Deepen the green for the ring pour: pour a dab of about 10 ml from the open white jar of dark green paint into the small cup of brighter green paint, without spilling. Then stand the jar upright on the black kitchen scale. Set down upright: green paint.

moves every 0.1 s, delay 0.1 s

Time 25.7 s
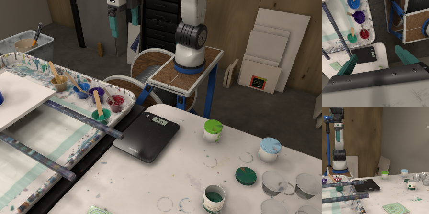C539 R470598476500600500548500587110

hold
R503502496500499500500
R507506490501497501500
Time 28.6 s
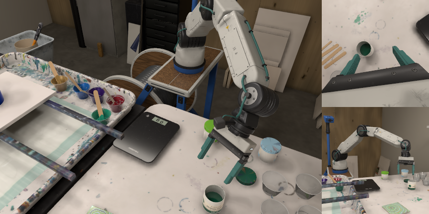C539 R542656363457583465437500578095

R506505488
R502502495499499500500
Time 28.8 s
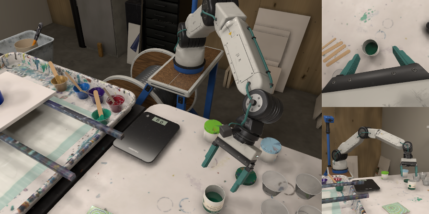C539 R543658361457582464435499576095

R500500498499499500500
hold
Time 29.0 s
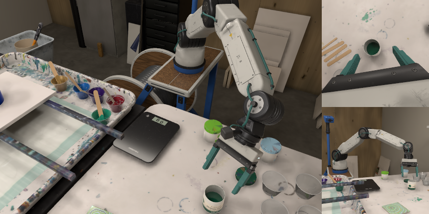C539 R543658360457582462434500576095

hold
R500501500
R500505496
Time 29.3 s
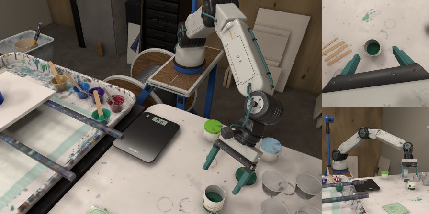C539 R543658360457582462434500575095

R500510492
R497518488
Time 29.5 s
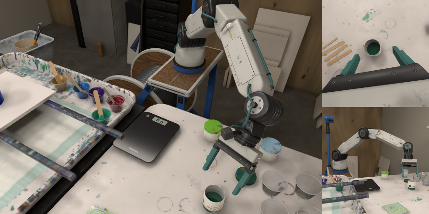C539 R544660359457582462434500575095

R494522486
R492522488
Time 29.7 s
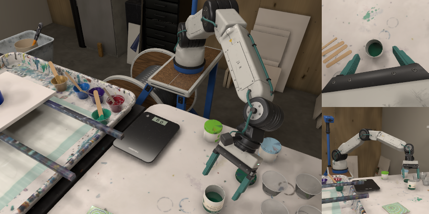C539 R543664356457582462434500575095

R491516491
R492513494
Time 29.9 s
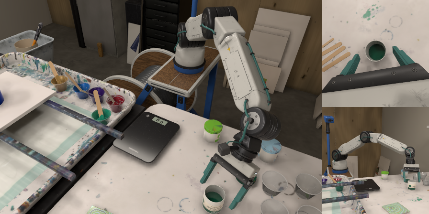C539 R541669353457582463434500575095

R494510495
R497506497
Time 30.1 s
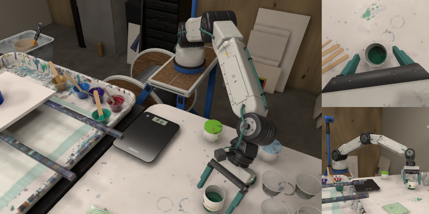C539 R539671352457582462434500575095

hold
hold
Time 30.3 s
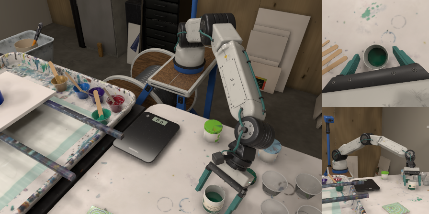C539 R539672351457582462434500575095

R500500501500500500460
R500500501500500500460
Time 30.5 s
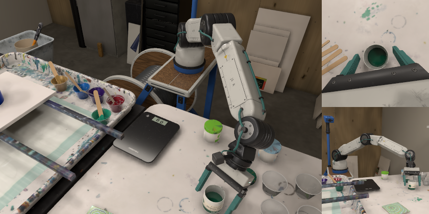C539 R539672351457582462434500575095

R500499500500500500460
R501499500500500500460
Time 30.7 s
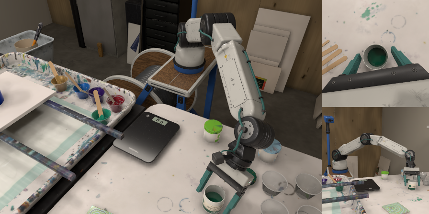C539 R539672351457582462434500575056

R501500500500500500488
R500500500
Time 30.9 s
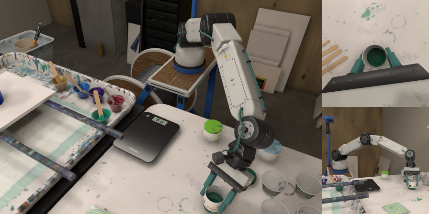C539 R539672351457582462434500575057

hold
hold
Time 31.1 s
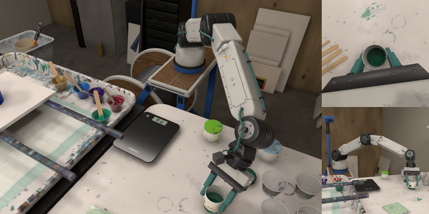C539 R539672351457582462434500575057

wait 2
R500492500500501500500
R500483501500502500500
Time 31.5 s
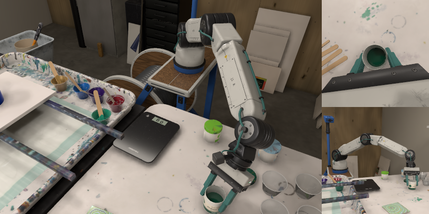C539 R539672351457582463435500576057

R499470502500504500500
R495461505500505500500
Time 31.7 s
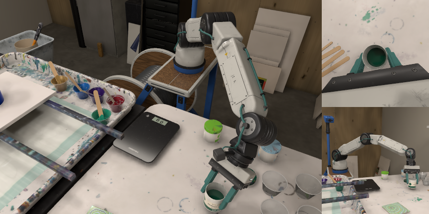C539 R539665352456582464437500578057

R488457512500507500500
R480459520500509500500
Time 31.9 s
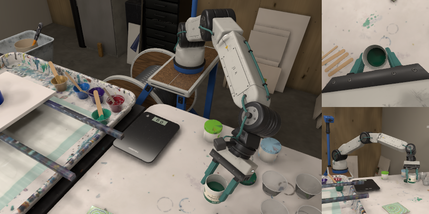C539 R536655354454582466441500581057

R472469529500510500500
R465481535500510500500
